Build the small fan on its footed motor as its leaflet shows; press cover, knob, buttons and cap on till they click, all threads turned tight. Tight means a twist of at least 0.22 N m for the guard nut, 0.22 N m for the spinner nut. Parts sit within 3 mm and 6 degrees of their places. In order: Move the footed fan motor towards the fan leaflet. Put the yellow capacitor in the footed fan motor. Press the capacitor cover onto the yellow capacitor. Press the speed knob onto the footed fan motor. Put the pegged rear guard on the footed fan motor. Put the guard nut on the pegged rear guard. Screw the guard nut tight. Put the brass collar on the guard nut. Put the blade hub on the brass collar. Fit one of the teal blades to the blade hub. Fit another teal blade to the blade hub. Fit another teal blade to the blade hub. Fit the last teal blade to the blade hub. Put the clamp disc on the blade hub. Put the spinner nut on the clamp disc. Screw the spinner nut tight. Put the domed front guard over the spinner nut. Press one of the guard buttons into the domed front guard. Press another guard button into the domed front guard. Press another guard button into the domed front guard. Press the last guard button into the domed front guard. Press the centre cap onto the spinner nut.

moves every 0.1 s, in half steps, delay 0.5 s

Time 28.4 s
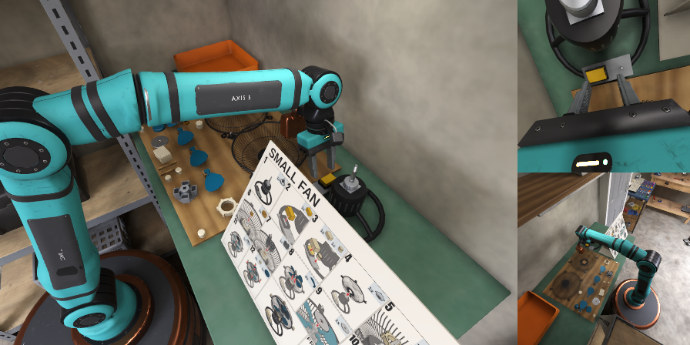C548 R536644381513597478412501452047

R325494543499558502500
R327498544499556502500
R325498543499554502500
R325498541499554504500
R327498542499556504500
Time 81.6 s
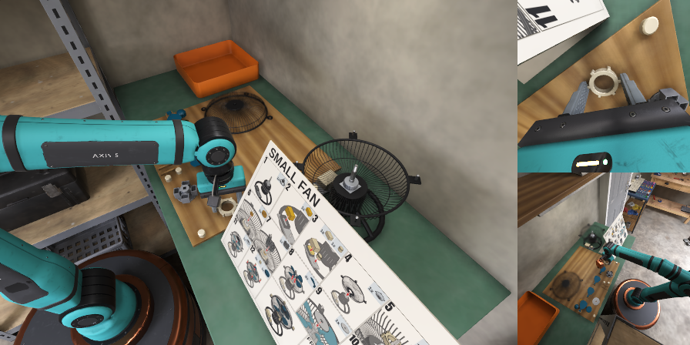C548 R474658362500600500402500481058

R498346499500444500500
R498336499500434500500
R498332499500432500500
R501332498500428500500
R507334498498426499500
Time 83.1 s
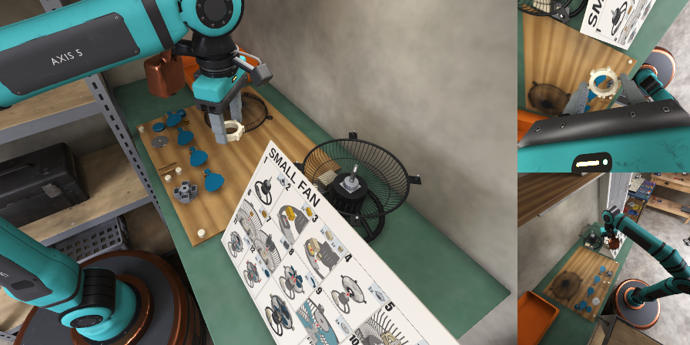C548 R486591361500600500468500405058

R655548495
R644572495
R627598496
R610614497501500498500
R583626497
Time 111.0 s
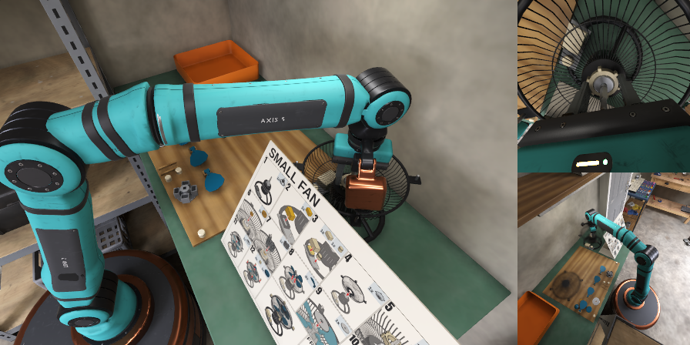C548 R550633359500600500597500476049

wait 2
R498478499501502498500
R498456499
R496420499
R496396501
R487392507498498499500
R476408516498492499500
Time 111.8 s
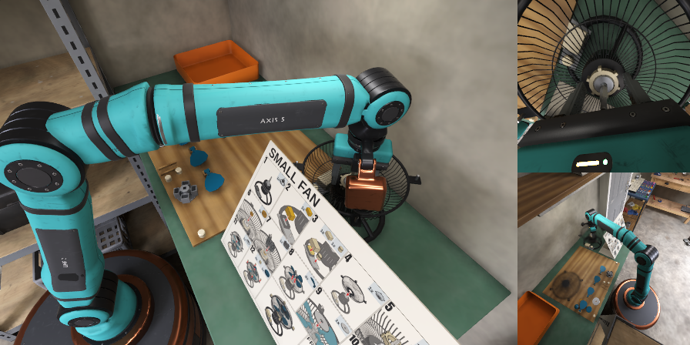C548 R550633359499600500597501476067

R451444537500480500500
R425478558500468500469
R399506579500456500500
R380520592500450500500
R372528600500444500500
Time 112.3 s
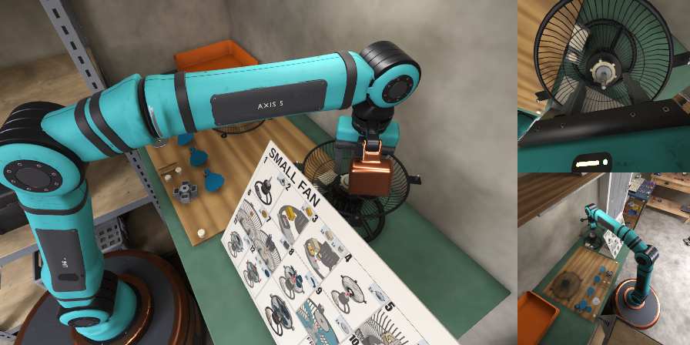C548 R550620359500600500597500475067

R367530602500444500500
R367530602500442500500
R364532604500442500500
R366532604502442501500
R366532604501442503500
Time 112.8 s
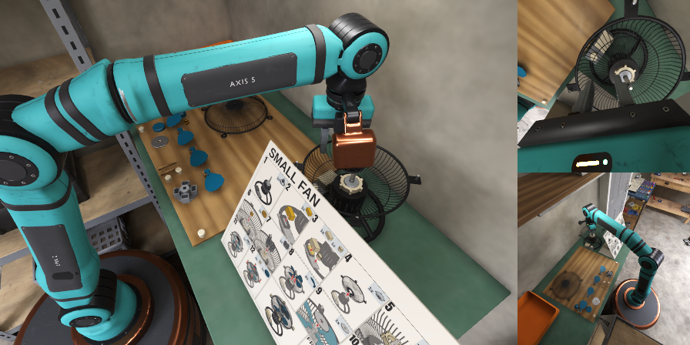C548 R536615370500600500600500496036

R367532602501444503500
R367530602499444502500
R367532602500444500500
R367530602502442501500
R367532602502442501500
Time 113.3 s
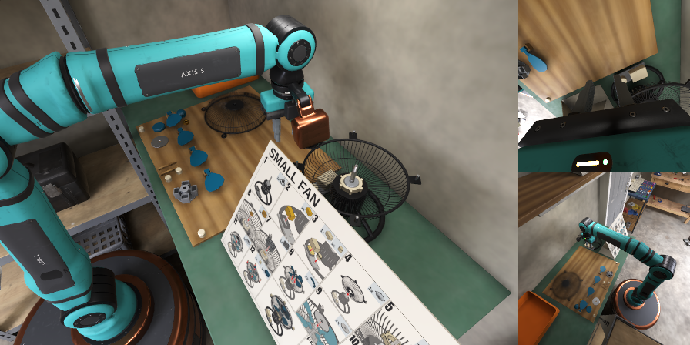C548 R511621390501600499594500534036

R367532602502442501500
R367532602502442501500
R367532602502444501500
R367530602502444501500
R366530604502444501500
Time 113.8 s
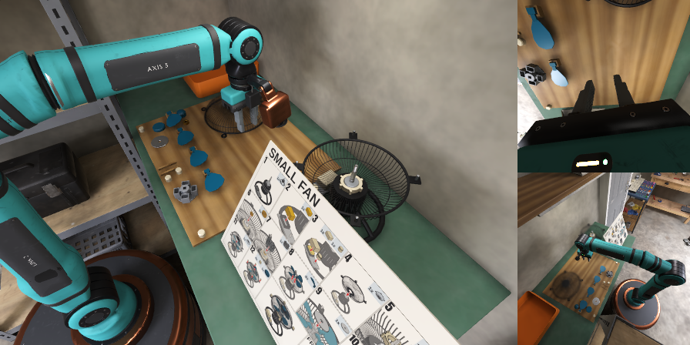C548 R486628410500600499574500567036

R367532602501442503500
R369534603501442503500
R377536597501444503500
R388540588502448501500
R416544566502462501500
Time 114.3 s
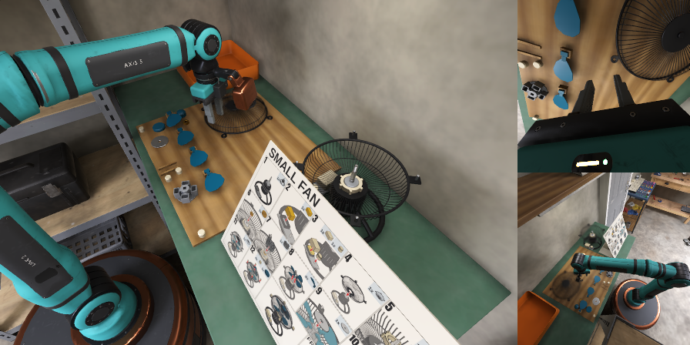C548 R460634431501600499543500590036

R445544541
R472532521
hold
hold
hold
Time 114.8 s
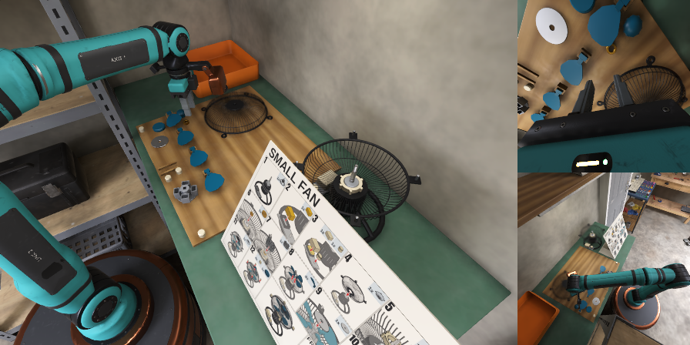C548 R435642450501600499506501600036

hold
hold
hold
R501498496
R502498494
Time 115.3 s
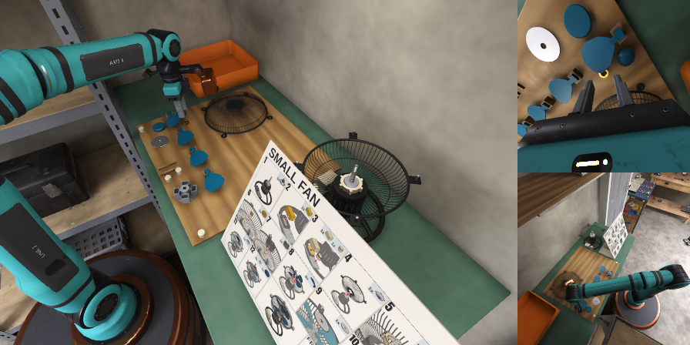C548 R428648456500600500497500600036

hold
hold
R499496497
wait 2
R499508497
R498522499
R496540499
R497550501
R498548499
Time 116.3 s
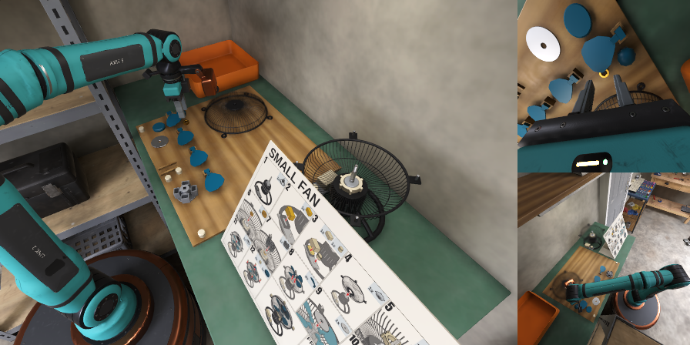C548 R429648456500600500497500600036

R499540497
R499524497
hold
hold
hold
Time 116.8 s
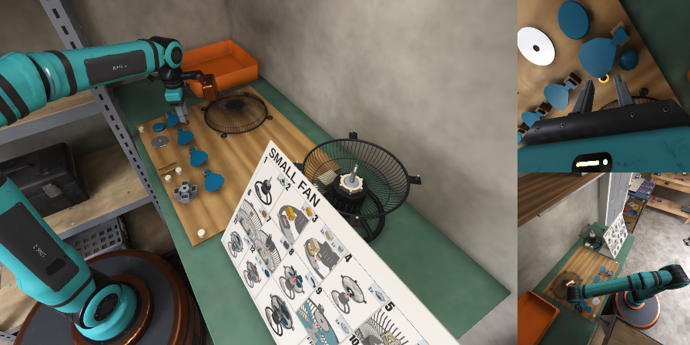C548 R428654456500600500497500600036

R499498497500500500464
hold
hold
hold
hold
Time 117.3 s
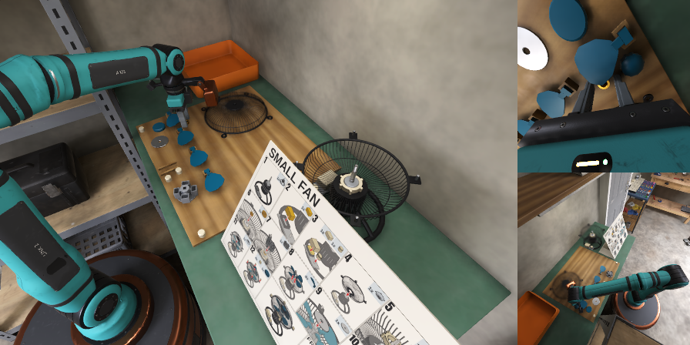C548 R428658456500600500497500600036

hold
R506496494
R513494492
R513492492
R509490492
R504476495
R507460492
R523444480
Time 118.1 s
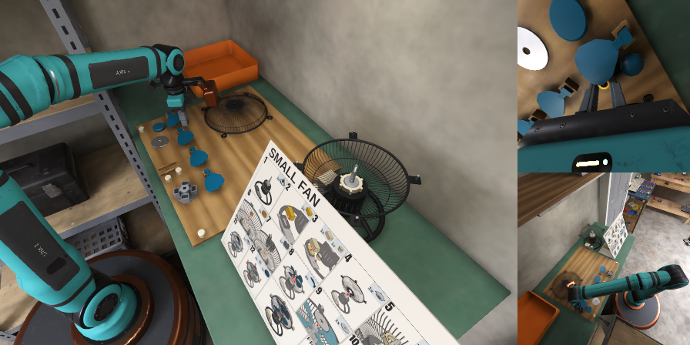C548 R428658456500600500497500600021

R544436461
R574438440500498500500
R599444418
R616450405
R624454399
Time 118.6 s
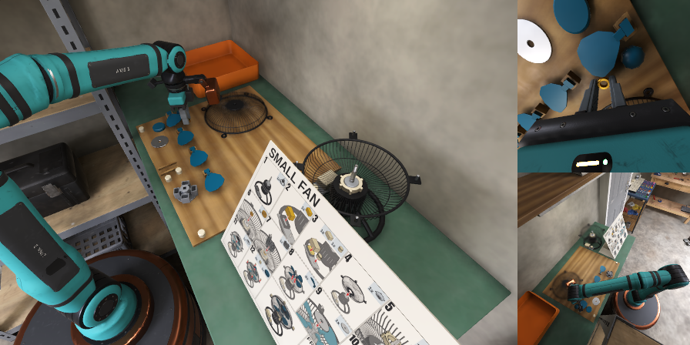C548 R430655455500600500497500600021

R628454396
R628452396
R628452396
R628452396
R628454396498498499500
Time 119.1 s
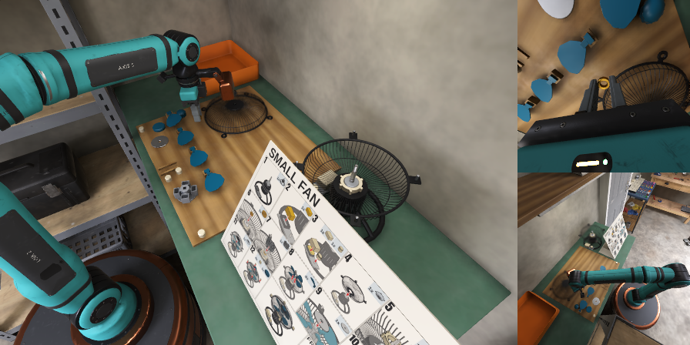C548 R446644442500600500496499600021

R629454396
R628454396
R628454396
R628452396
R629452396
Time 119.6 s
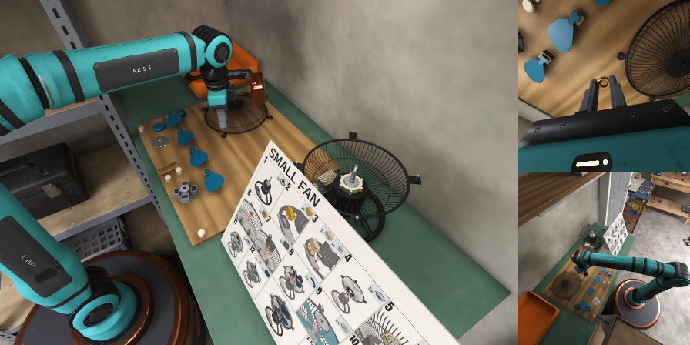C548 R471635422500600501496499600021

R629454396
R629454396
R627454398499498497500
R627454398
R627454398
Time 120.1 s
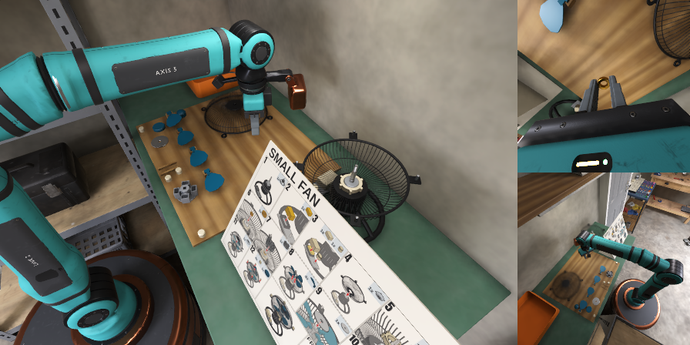C548 R496626402499600501495499600021

R627454398
R626456400
R621460402
R607468414
R588480429
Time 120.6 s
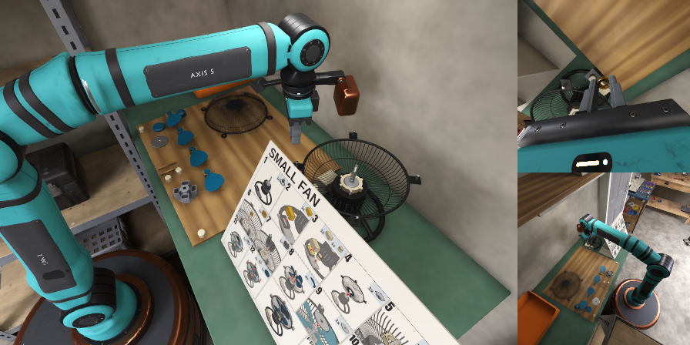C548 R521618383500600501494499600021

R557500453
R531516474
R512524489
R503522497
R498514499
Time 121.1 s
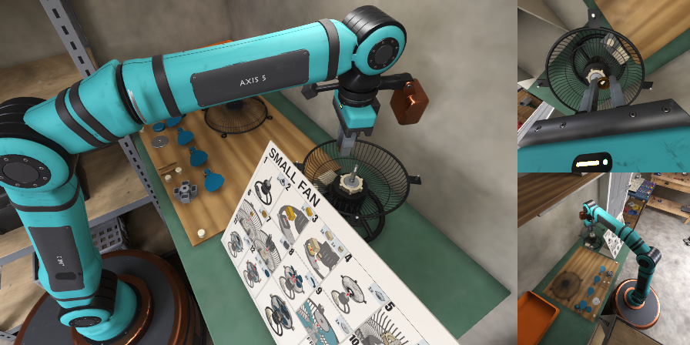C548 R545610364500600501494499600021

hold
hold
hold
hold
hold
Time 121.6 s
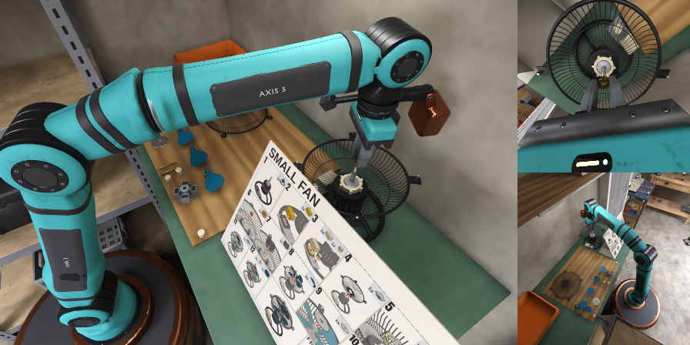C548 R551613359500600500494500600021

hold
R497496503
R494496505
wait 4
R498498499
hold
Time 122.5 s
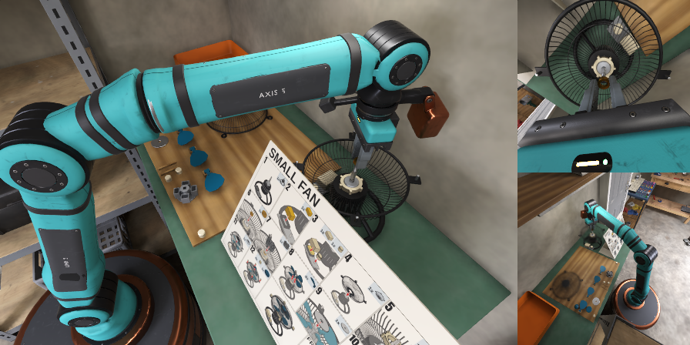C548 R551614359500600500494500600021

R496500499
hold
R496500499
R496504499
R498508499
R497510501
R497512501
R497512501
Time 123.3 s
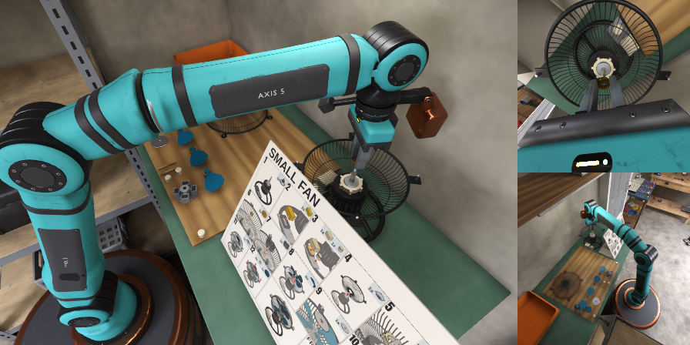C548 R550615359500600500494500600021

R497512501
R496512501
R496512501
R496512501
R497512501
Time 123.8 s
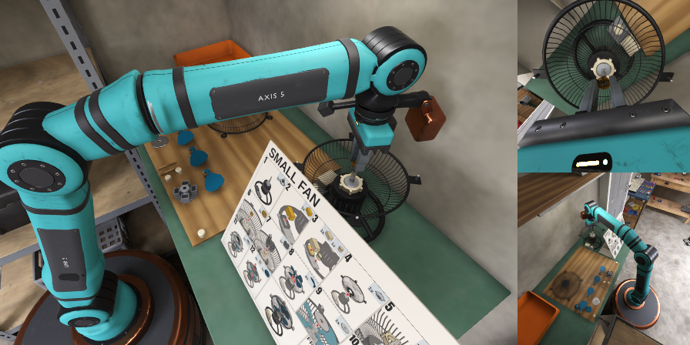C548 R550617359500600500494500600021

R497514501
R497514501
R498514499
R498512499
R498512499
